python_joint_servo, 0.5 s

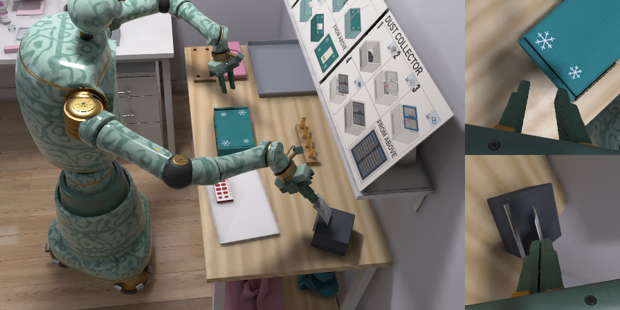R joints 92 42 -94 65 61 -63 -4, 741 -412 162, 65 -33 -68, 61 -30 73, 0. L joints 90 42 -86 101 104 -81 25, 550 143 146, 20 -28 -94, -83 -56 0, 30. Torso joints 268. Base. Camera 323 -1259 1348, 12 66 -74, 99 -13 4
right.servo_j([1.613, 0.737, -1.633, 1.142, 1.069, -1.106, -0.071])
right.gripper.move(0.000)
left.servo_j([1.576, 0.741, -1.502, 1.754, 1.818, -1.409, 0.443])
left.gripper.move(0.030)
torso.move(0.268)
base.move(0.000, 0.000, 0.000)

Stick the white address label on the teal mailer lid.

right.servo_j([1.635, 0.759, -1.661, 1.517, 1.040, -1.328, 0.192])
left.servo_j([1.578, 0.743, -1.501, 1.756, 1.820, -1.410, 0.444])
torso.move(0.267)
